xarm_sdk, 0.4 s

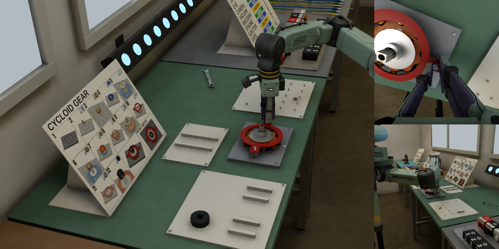R 589 -78 53, 0 0 -100, 7 -100 0, 12. Base. Camera 679 1383 912, 10 -85 -52, -99 -8 -6
arm.set_servo_cartesian([588.7, -77.8, 53.1, -180.0, 0.1, 3.8])
arm.set_gripper_position(85)
base.move(0.0, 0.0, 0.0)

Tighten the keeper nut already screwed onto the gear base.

arm.set_servo_cartesian([588.7, -77.6, 53.1, -179.9, 0.1, -12.8])
arm.set_gripper_position(0)
base.move(0.0, -0.1, 0.0)
